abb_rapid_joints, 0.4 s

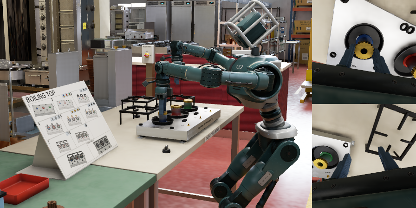R joints 125 73 -107 110 -75 103 37, 385 -362 1009, -1 -1 -100, 0 -100 1, 65. L joints 98 32 -92 88 -83 93 38, 504 141 936, 0 0 -100, -31 -95 0, 42. Torso joints 314. Base. Camera 659 2232 1362, -6 -98 -18, -100 6 0
T_ROB_R: MoveAbsJ [125.3,73.1,-107.0,109.7,-74.7,103.2,37.0], vmax, fine, tool0;
T_ROB_R: g_MoveTo 65.2;
T_ROB_L: MoveAbsJ [98.3,32.3,-92.1,88.1,-83.1,92.6,37.9], vmax, fine, tool0;
T_ROB_L: g_MoveTo 42.2;
Set_torso [314.4];
Set_base [0.0,0.0,0.0];

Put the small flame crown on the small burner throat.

T_ROB_L: MoveAbsJ [98.4,32.3,-92.1,88.2,-83.1,92.7,38.0], vmax, fine, tool0;
T_ROB_L: g_MoveTo 55.1;
